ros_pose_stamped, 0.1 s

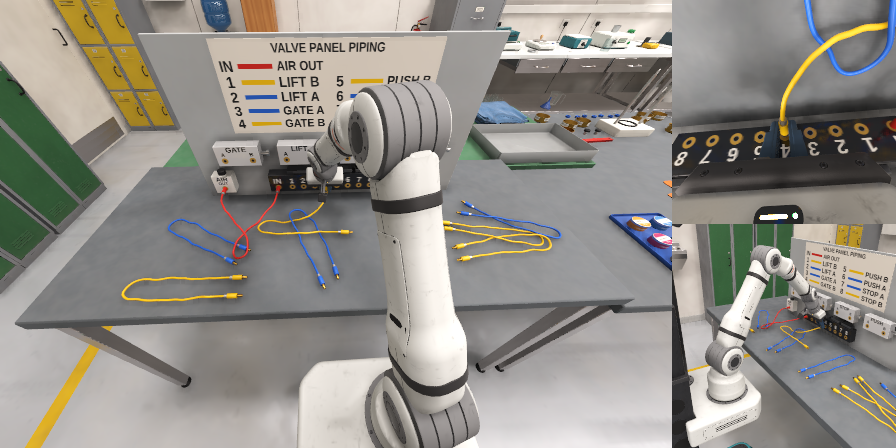R 685 140 74, 50 -1 -86, 3 100 0, 12. Base. Head -3 46. Camera 3 145 597, 70 -4 -72, -6 -100 0
pose: {position: {x: 0.6854, y: 0.1400, z: 0.0745}, orientation: {x: 0.013, y: 0.966, z: -0.003, w: 0.260}}
gripper: {position: 0.0120}
base: {forward: 0.0000, left: 0.0000, turn_left: 0.000}
head: {pan: -0.060, tilt: 0.800}

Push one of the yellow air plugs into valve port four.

pose: {position: {x: 0.6955, y: 0.1404, z: 0.0743}, orientation: {x: 0.012, y: 0.965, z: -0.003, w: 0.262}}
gripper: {position: 0.0000}
base: {forward: 0.0001, left: 0.0000, turn_left: 0.000}
